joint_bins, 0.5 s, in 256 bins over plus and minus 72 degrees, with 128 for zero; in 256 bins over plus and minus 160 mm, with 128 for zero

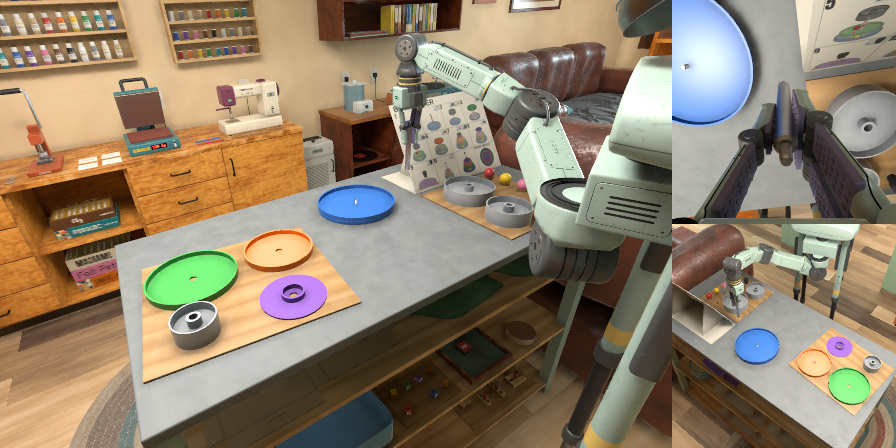R joints 67 113 -77 61 105 -112 -150, 713 -329 198, -1 0 -100, -51 -86 1, 14. Torso joints 593. Base. Camera 203 660 521, 56 -68 -48, -79 -61 -6

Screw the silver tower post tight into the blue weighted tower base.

105 127 125 122 126 131 124 0 128 128 128 128
